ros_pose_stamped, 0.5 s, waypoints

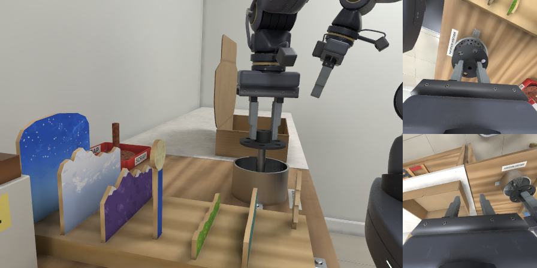R 263 -320 207, 29 -3 -96, 10 99 0, 46. L 373 -121 130, 0 0 -100, 96 29 0, 30. Base. Camera 338 478 246, 26 -94 -21, -96 -27 4
right_pose: {position: {x: 0.2633, y: -0.3198, z: 0.2065}, orientation: {x: 0.050, y: 0.988, z: -0.007, w: 0.145}}
right_gripper: {position: 0.0462}
left_pose: {position: {x: 0.3728, y: -0.1205, z: 0.1299}, orientation: {x: -0.595, y: -0.804, z: 0.002, w: 0.000}}
left_gripper: {position: 0.0302}
base: {forward: 0.0000, left: 0.0000, turn_left: 0.000}

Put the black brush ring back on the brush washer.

right_pose: {position: {x: 0.2634, y: -0.3197, z: 0.2065}, orientation: {x: 0.050, y: 0.988, z: -0.007, w: 0.145}}
left_pose: {position: {x: 0.3733, y: -0.1205, z: 0.1291}, orientation: {x: -0.927, y: -0.375, z: 0.001, w: -0.003}}
left_gripper: {position: 0.0002}
